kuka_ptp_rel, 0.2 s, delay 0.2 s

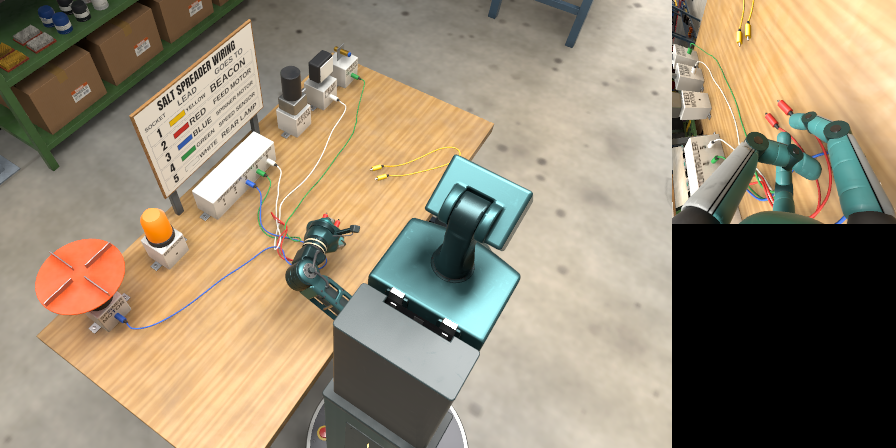R joints -97 10 114 -81 -85 -125, 248 386 67, 69 20 -70, -67 -19 -72, 25, tips 0 29 106, 14 8 153, -14 8 153. Torso joints 575. Base. Camera -439 -97 1320, 47 32 -83, 57 -82 0

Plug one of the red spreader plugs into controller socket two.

PTP_REL {A1 1.03, A2 -0.03, A3 -1.41, A4 0.41, A5 1.08, A6 1.28}
GRIP(24.7)
